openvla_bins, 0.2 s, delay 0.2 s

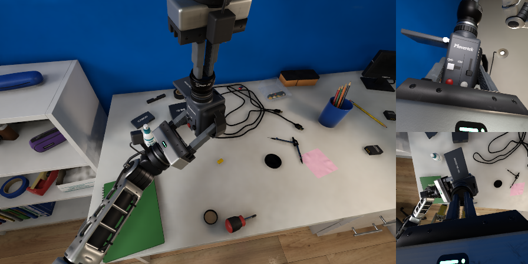R 10 -118 355, -6 56 83, 89 -34 29, 12. L 12 -33 449, 75 -66 -6, 53 65 -54, 68. Base. Head 3 50. Camera 558, 0 -64 -77

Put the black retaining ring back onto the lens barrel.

128 129 129 121 131 125 39 128 128 128 128 128 128 133 128 128 128 128 128
